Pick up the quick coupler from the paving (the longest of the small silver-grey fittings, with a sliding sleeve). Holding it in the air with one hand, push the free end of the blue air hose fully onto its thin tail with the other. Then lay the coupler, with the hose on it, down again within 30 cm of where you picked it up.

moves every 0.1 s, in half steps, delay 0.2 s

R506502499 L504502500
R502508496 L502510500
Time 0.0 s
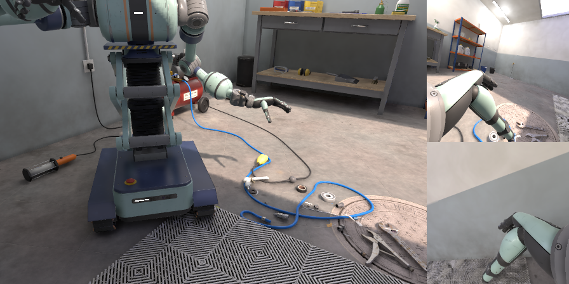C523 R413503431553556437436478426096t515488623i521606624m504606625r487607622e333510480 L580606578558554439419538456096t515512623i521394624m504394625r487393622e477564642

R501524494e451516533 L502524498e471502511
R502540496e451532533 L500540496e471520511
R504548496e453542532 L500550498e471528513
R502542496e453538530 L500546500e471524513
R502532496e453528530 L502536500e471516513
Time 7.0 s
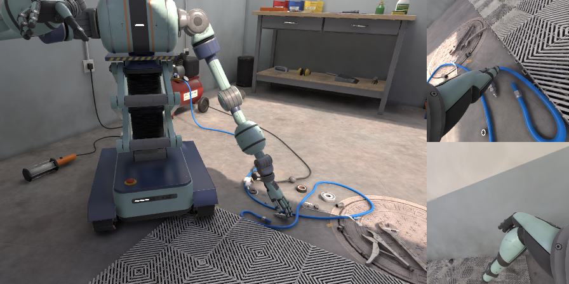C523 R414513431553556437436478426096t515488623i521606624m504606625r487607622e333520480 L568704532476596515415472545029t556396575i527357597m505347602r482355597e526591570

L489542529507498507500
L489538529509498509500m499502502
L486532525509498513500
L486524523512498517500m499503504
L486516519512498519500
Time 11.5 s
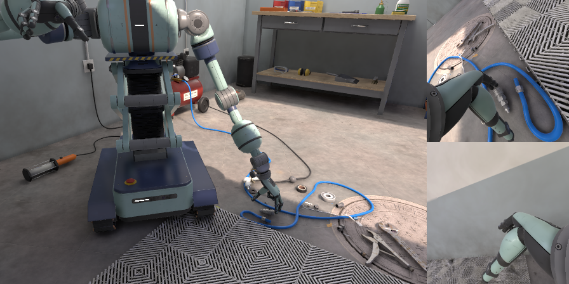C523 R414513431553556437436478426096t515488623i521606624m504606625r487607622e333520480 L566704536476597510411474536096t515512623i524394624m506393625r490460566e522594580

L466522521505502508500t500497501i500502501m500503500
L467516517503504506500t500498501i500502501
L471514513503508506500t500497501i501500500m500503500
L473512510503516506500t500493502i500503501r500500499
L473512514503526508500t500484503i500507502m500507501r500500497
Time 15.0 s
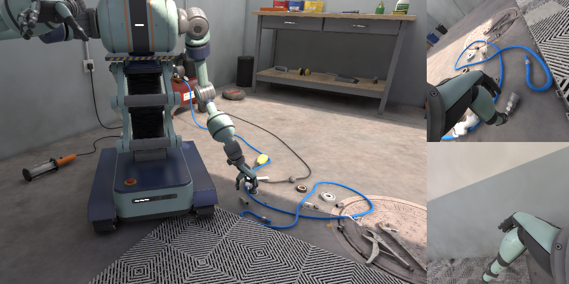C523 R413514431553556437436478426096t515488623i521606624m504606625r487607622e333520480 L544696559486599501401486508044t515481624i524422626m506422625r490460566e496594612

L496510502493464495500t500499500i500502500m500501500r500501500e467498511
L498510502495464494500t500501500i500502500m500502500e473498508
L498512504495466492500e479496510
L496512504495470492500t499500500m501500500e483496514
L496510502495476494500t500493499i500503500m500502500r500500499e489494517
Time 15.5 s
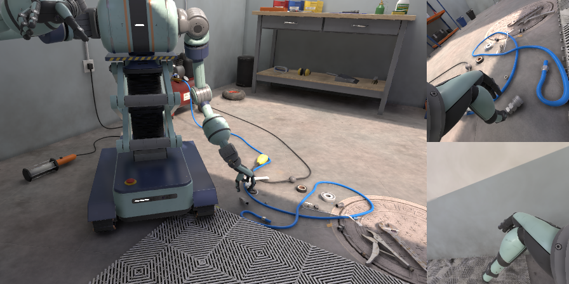C523 R414514431553556437436478426096t515488623i521606624m504606625r487607622e333520480 L544697560493599493403491479037t515478624i524426625m506425625r490460566e492596609

L498508500496482498500t500499500i500501500m500501500r500499500e492494521
L500508500t500501500e490492521
Li500499500r500500501e488494523
hold
hold
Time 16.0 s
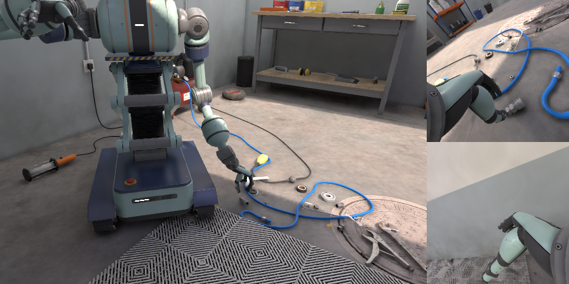C523 R414513431553556437436478426096t515488623i521606624m504606625r487607622e333520480 L543698560499599488408494460035t515477624i524428625m506427625r490459566e492596607

hold
L496526498506498497500t500499500i500502500m500501500e497498506
L492544497510496497500t501496500e507504487
L492550497510498497500t502482496i499509498m500508498r500500498e513504483
L496546498508498497500t500499500i500502500m500502500r500500499e513502489
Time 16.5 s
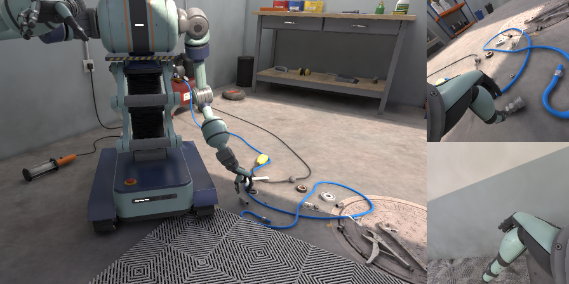C523 R413513431553556437436478426096t515488623i521606624m504606625r487607622e333520480 L543700561500600491409496459035t515478624i524428625m506427625r490460566e493597606

L498540498t500497500i500503500m500502500e512500495
L500534498t499508502i501497501m500498501r500500501e508498501
L500530498502500502500e505498508
L500526498e503498512
L502520500i500499500e498498522
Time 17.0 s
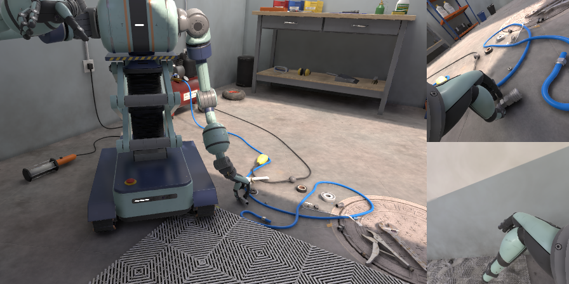C523 R414513431553556437436478426096t515488623i521606624m504606625r487607622e333520480 L542709561502600495409500458027t515473624i524432625m506431625r490460566e499598596

L500516500e495496529
Lt500501500m500499501
Li500498500
Lt500499500i500501500
L500514500500500500500t500496500i500504500m500503501
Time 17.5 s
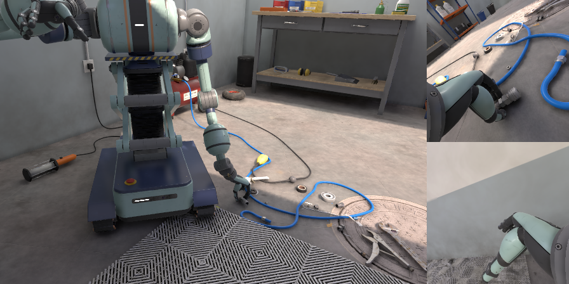C523 R413514431553556437436478426096t515488623i521606624m504606625r487607622e333520480 L542710560502600495409500458029t515475624i524432625m506431624r490460566e501599594

L500512500i500504500
Lt500495500i500504500m500503501
Lt500496500i500504500m500504500
Lt500496500i500504500m500504500
Lt500496500i500504500m500504500
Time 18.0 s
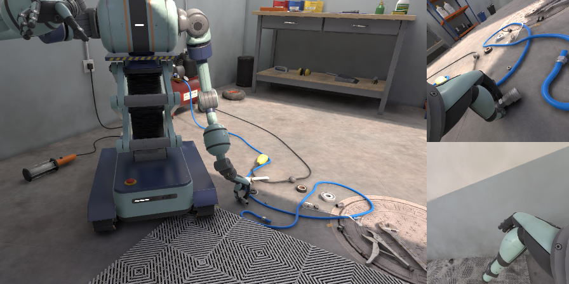C523 R413514431553556437436478426096t515488623i521606624m504606625r487607622e333520480 L542710560502600496409500458023t515472624i524435625m506433625r490460566e501599594

Lt500501500i500499500m500505500
hold
Lm500505500
Lm500505500
Lm500506500
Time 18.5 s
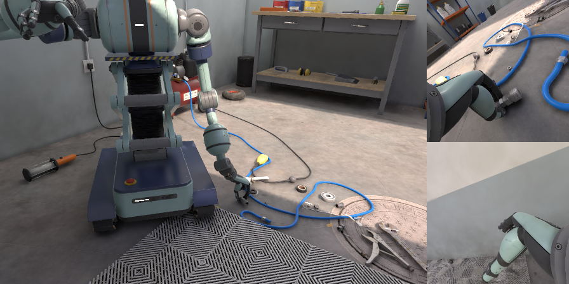C523 R413513431553556437436478426096t515488623i521606624m504606625r487607622e333520480 L542710561503600496409501458021t515472625i524437625m506434625r490460566e501599594

hold
Lm500506499
Lm500507499
hold
Lm499506500
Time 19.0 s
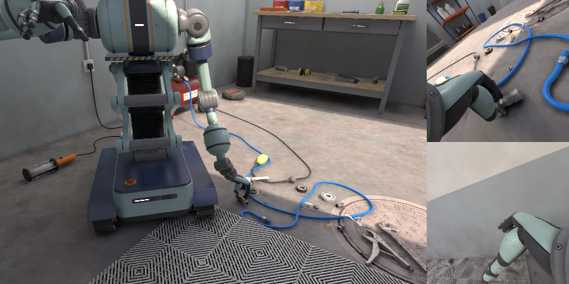C523 R413514431553556437436478426096t515488623i521606624m504606625r487607622e333520480 L543710561503600496409501458021t515472624i524436625m507437626r490460566e501599594

Lm499506500
hold
Lm500507499
Lm500507499
Lm500508499
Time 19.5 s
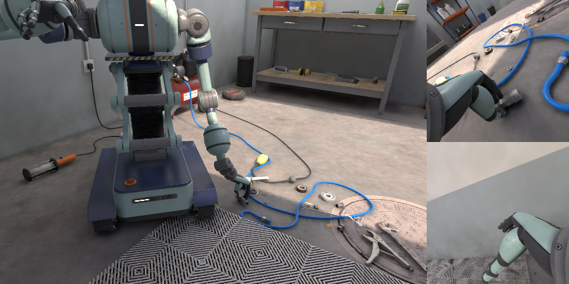C523 R413513431553556437436478426096t515488623i521606624m504606625r487607622e333520480 L543709561503600496409501458019t515472625i524436625m506439626r490460566e501599594

Lm500507499
Lm500507499
Lt501494499i500502500m499505498
Lt502484496i499506498m499508496r500500498
Lt502477493i498510497m499511494r500500497
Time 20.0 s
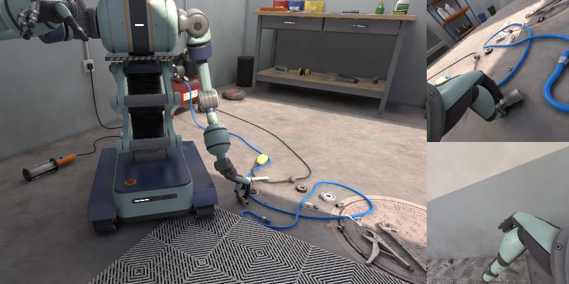C523 R413514431553556437436478426096t515488623i521606624m504606625r487607622e333520480 L543709561503600496409501458017t515472625i524436625m507443627r490460566e501599594

Lt502478492i498510497m499513494
Lt502479492i498511496m498514493r500500497
Lt501479492r500500497
hold
Lm501512494r500500497
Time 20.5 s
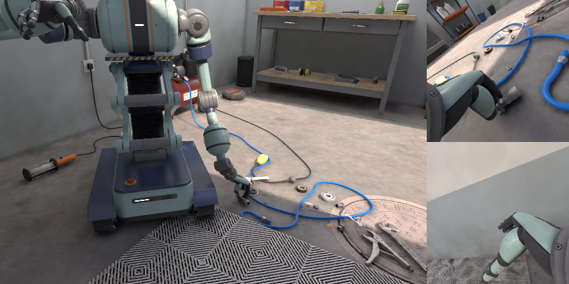C523 R413513431553556437436478426096t515488623i521606624m504606625r487607622e333520480 L542710561502600496409500458010t516467624i523439625m505445625r490460562e501599594

hold
Lt500480493m501510496r500499497
hold
hold
L502506498t498479492i499508498m499509496r500499499
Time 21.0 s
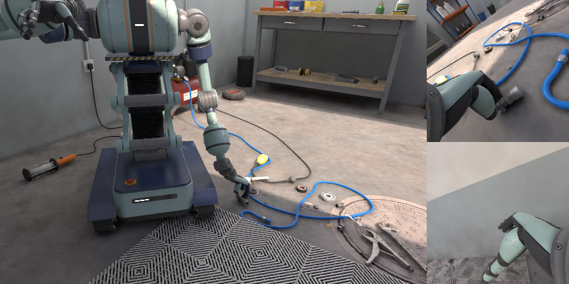C523 R413513431553556437436478426096t515488623i521606624m504606625r487607622e333520480 L542710561502600496409500458008t517467624i523441624m507447624r490459558e501599594

L500498500e501490550
L502490502t497482493i500507498m499508496r500499499e501488558
L500486502t497486495i500505498m499507497r500499499
L502482498
L502476496t499483494i499505498m500509496
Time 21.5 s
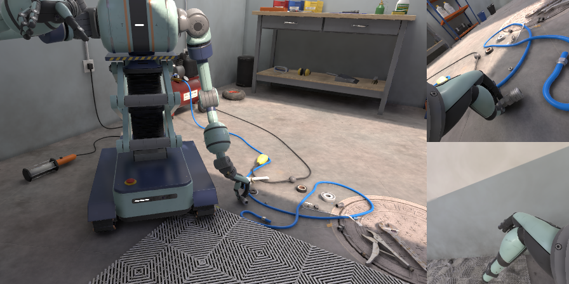C523 R414513431553556437436478426096t515488623i521606624m504606625r487607622e333520480 L542708561502600496409500458009t515467624i523441625m506446625r490458557e502598597

L503476494t500481493i499506498m500510495
L501480494t500479492i499508497m499511494
L501490494
Lt500478492i499509497m499513494
hold
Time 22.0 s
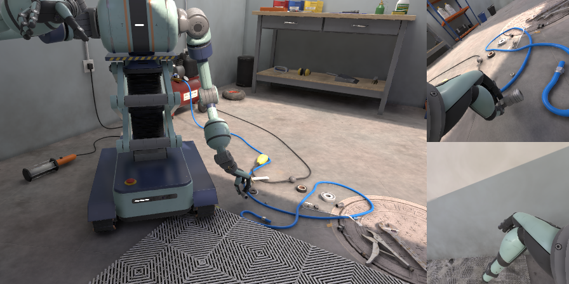C523 R414513431553556437436478426096t515488623i521606624m504606625r487607622e333520480 L542700560502600495409500458009t514467624i523441624m507445625r490457556e501597604

hold
Lt501477492i498506498m497513494
hold
hold
L502510498
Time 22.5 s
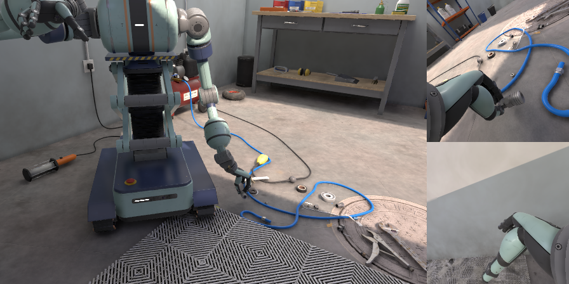C523 R414513431553556437436478426096t515488623i521606624m504606625r487607622e333520480 L542700560502600495409500458008t513467624i523443624m507445626r490457556e501596604

hold
hold
hold
hold
Rt517509502i501507497m500503500r500501500
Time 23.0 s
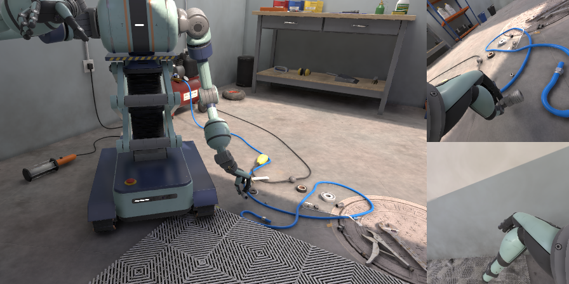C523 R414513431553556437436478426096t515488623i521606624m504606625r487607622e333520480 L542700560502600495409500458008t513467624i523442624m506445626r490457556e501597604

Rt548539497i502520490m500516497r499508497
Rt559569479i504529482m500529491r498521491
Rt538588459i505531476m500537482r497526486
Rt499580455m500530481r496527482
Rt482551469m501515488r497517486
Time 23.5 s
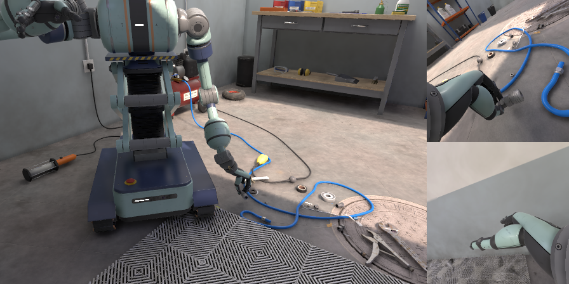C523 R414513431553556437436478426086t561521621i523623616m504622623r487616619e333520480 L542700560502600495409500458008t513467624i523442624m506445626r490457556e501596604

Rt481524485i500502497m501506494r498506495
Rt490506498i500494504m500498501r500499500
Rt499500501i498472513m500480512r501489507
Rt503495504i497453507m500454515r502468512
Rt503495504i497450496m500444505r503449506
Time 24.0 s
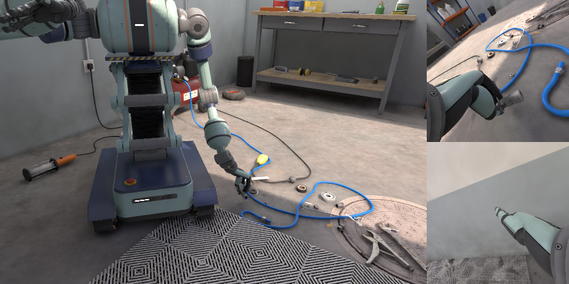C523 R414513431553556437436478426025t559602575i526635606m504649606r483639604e333520480 L542700560502600495409500458008t513467624i523442624m506445626r490457556e501596604

Rt502496503i499470490m500456495r503453495
Rt503497502r502473492
Ri500497498m500492496
Ri500499499r500496497
R504506498 L500502496500502500500
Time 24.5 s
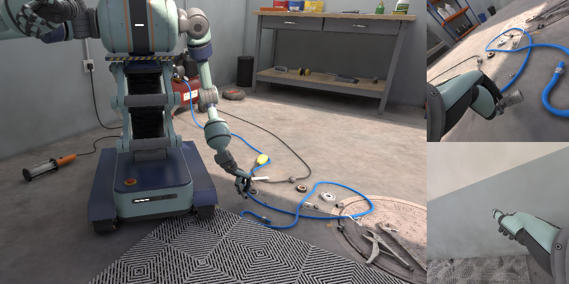C523 R414514431553556437436478426000t562597579i523581606m504587613r487582608e333520480 L542700560502600495409500458008t513467624i523442624m506445626r490457556e501596604

R507522505508496497500 L493480485496512500500
R511544515515494493500 L487454471492522499500
R516560523521492488500 L482434459488530499500e508468584
R518568526525490488500 L480426452486536499500e517464581
R523572528527488488500 L478424452484538499500e521462574
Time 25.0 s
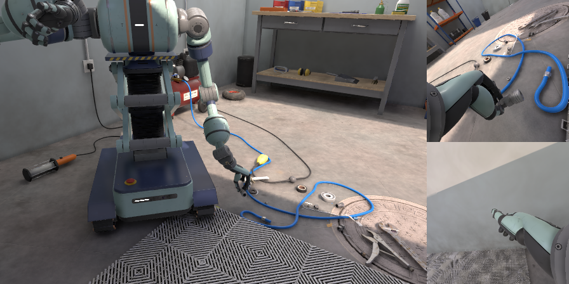C523 R415519434557558442438485423000t564596580i523580605m504584611r487578605e332522481 L540693555502600491405499468008t513467624i523442624m506445626r490457556e501595609

R525572528527488490500 L476424452484536499500e520462566
R529572528529488491500 L475426450484536499500i499508497m500514493e523464556
R531572527529488491500 L475430450482534500500e525464550
R532570525528488493500 L475432450480534498500e524464544
R534570525528486495500 L475434450480534498500e526466538
